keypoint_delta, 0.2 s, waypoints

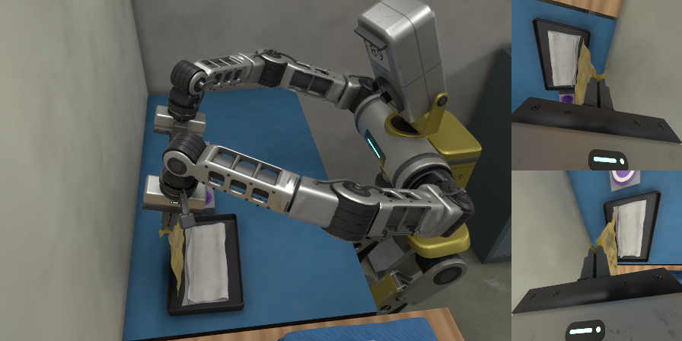R -196 668 803, -26 96 -13, 96 28 10, 2. L -176 668 589, -28 96 8, -96 -27 -9, 2. Base. Camera 1724, 0 66 75, 100 0 0

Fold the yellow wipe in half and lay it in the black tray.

R501500500496500500505502501 L500500499497499499506501500 B500500500
